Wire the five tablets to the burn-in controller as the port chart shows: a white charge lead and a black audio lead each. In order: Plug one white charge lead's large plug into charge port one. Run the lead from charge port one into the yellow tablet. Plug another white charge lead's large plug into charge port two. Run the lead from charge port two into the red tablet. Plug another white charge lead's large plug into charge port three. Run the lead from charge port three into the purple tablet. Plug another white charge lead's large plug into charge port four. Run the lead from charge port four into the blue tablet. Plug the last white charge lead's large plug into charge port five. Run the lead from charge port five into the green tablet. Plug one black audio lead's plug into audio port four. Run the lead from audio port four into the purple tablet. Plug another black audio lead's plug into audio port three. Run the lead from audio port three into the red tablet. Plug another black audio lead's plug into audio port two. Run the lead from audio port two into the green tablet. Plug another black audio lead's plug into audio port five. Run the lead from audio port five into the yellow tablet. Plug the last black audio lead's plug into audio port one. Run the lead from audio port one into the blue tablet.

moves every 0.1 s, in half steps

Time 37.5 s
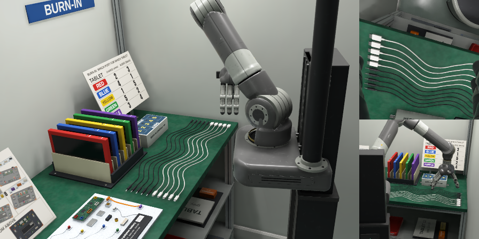C525 R548667657500600500481500402152t500408676i530599674m500590678r470599674e519549576

Ri500523486r500523486
Ri500516489r500516489
Ri500513490r500513490
Ri500509493r500509493
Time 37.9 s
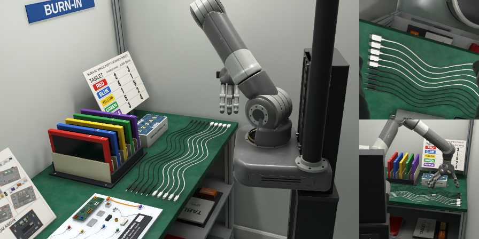C525 R548667657500600500481500402152t500407676i530620661m500590678r470620661e519549576

hold
R500498500500498500500t500504500m500497500
R500494500500488500500t500512500i500501499m500489500r500501499
R500488500499476502500m500488500
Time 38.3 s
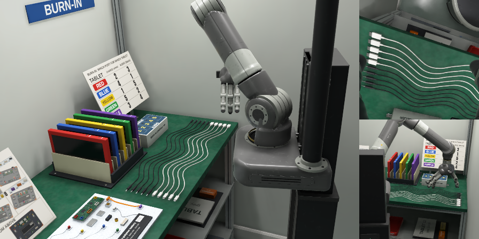C525 R548666657500600500485500401151t500412676i530624657m500586679r470624657e519549576

R501484498501462504500t500510499m500489499
R501482498501448504500t500508499m500490499
R501484498501440504500t500507500m500489500
R500486500499436504500t500507500m500488500
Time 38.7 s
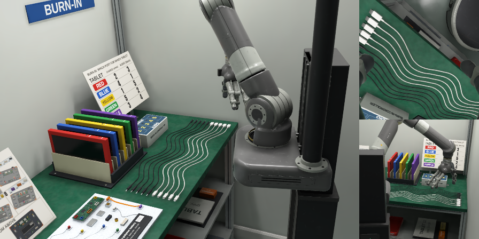C525 R548663657497600499529500404122t500424676i530625657m500570678r470625657e526545575

R500490500499434504500t500507500m500488500
R498492499499434504500t500507500m500488500
R498494499499434504500t500508500m500488500
R500496500499434504500t500508500m500488500
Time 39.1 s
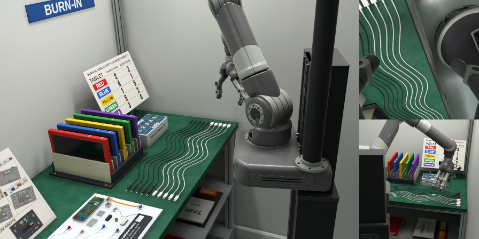C525 R548661657495600496573501431100t500432676i530625657m500555678r470625657e532542576

R499498502499434504500t500509500m500488498
R497500501499434502500t500509499m500488492
R497500501500434500500t500510499m500488487
R497500501500434500500t500510500m500487485
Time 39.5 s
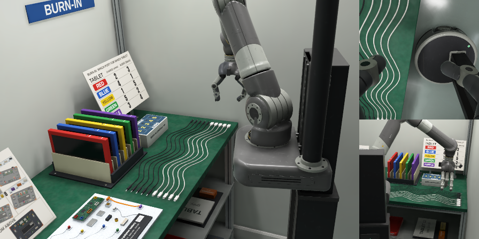C525 R548661657497600494597501477074t500442676i530625657m500539668r470625657e537542577

R499502502498434499500t500510500m500489489
R499504504498434499500t500510497m500489494e516500508
R499506504499434497500t500512491m500491498
R499506504501434498500t500512487m500487500
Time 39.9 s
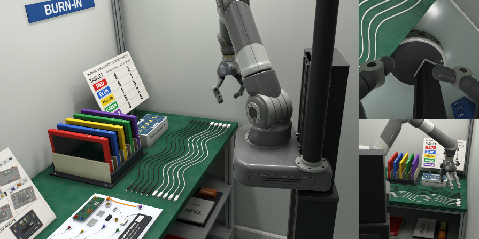C525 R548662658501600492598500522052t500453673i530625657m500528660r470625657e540542579

R496506505501434496500t500512485m500489500
R497508508501434496500t500511489m500495500
R499510508501434496500t500509494m500496500
R499512508501434496500t500507498
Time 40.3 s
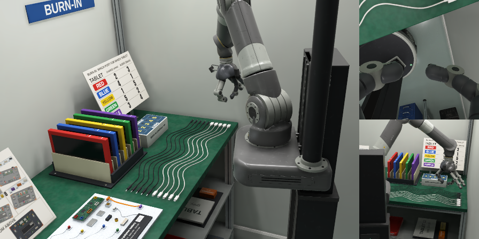C525 R547664660508600496569498573027t500468657i530625657m500518660r470625657e541542579

R499512508502434494500t500506500
R499514508502434494500t500505501
R499516510502436494500t500507501
R500518513504436495500t500506500
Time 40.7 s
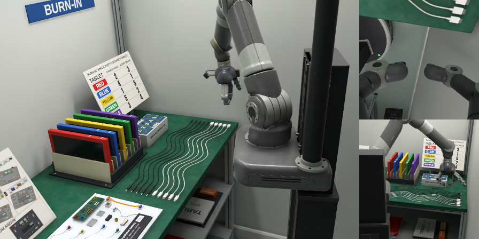C525 R547667662513599503524494597019t500474658i530625657m500517660r470625657e542542580

R501520515504434495500t500506500
R500522517504434495500t500505500
R500524519504434495500t500501499i500499501m500497498r500499501
R501526522504434495500t500502500i500500501m500500499r500500501
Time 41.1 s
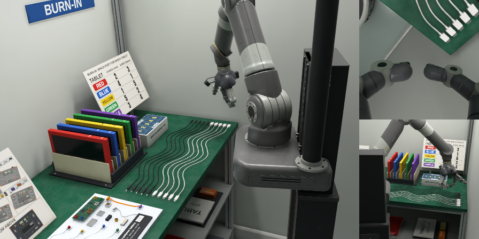C525 R547673667513598512472492596013t500479658i530625657m500516660r470625657e545542581

R502530524506434496500t500502500m500501500e528508518
R503534529506434496500t500502500e533510522
R504538531506434496500
R505542535505436498500i500501499r500501499
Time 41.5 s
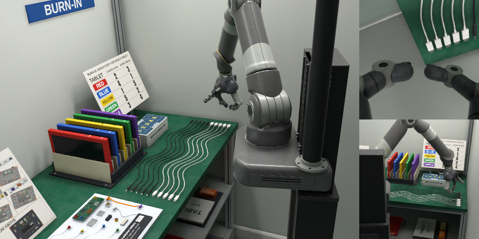C525 R548681673508598520428491569013t500480658i530624658m500517660r470624658e551545587

R504550542505436498500
R508558545505436498500
R505558540503444499500
R505554534503456499500
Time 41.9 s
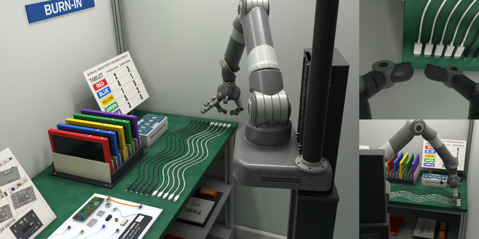C525 R548693683500597524405492530013t500480658i530624658m500517660r470624658e561554597

R505544523504470499500
R502534511504480501500
R501518504502490501500
R500508500
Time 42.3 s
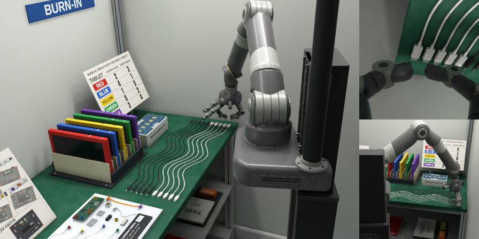C525 R549699685497597525402492517013t500480658i530624658m500517660r470624658e566560602

hold
hold
R501514498497508503500
R499530496494518504500
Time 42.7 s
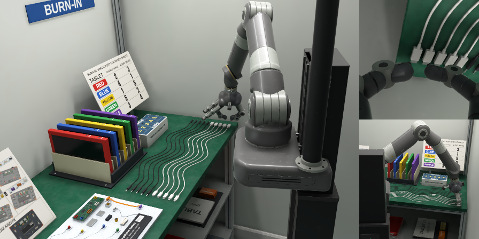C525 R549702685496597524403491521013t500480658i530624658m500517660r470624658e566561603

R499538496494522504500
R498534495494522504500
R500534494492522504500
R499532496492520504500
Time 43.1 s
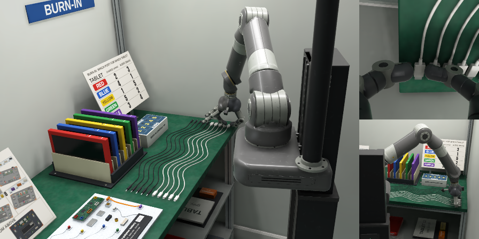C525 R549710684497598519408490538013t500480658i530624658m500517660r470624658e563566607

R499520497497512503500
R501506498
hold
hold
hold
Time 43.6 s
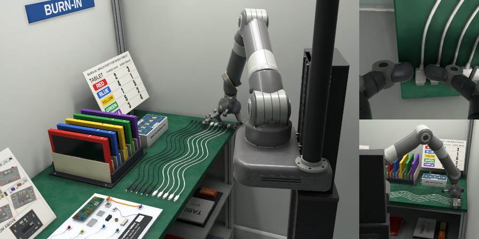C525 R549711683496598519410489541013t500480658i530623658m500517660r470623658e563568608

R499502497
R498506495
R499508497
R500508500
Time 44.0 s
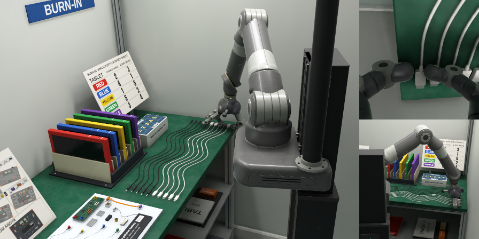C525 R548712683496598519410489541013t500480658i530623658m500517660r470623658e563568608

R501508504
R500500500
R499498497
hold
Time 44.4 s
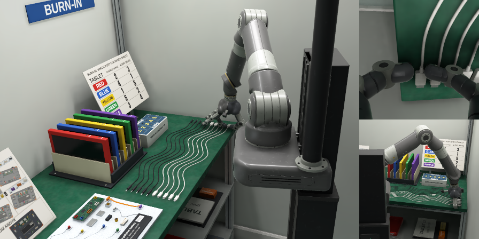C525 R548712683497598518410489541013t500481657i530623658m500517660r470623658e563568608

hold
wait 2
R501500498
R501500496501502498500
R510500495
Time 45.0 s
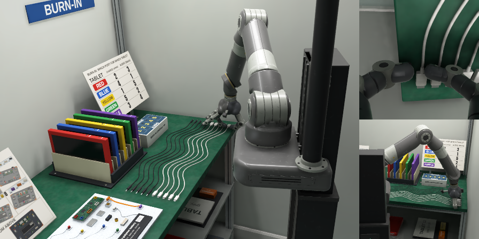C525 R548712682497598519410489542013t500481658i530623658m500517660r470623658e562568608

R517500493
R522502491
R517502493t500499501
R501500503501506498500
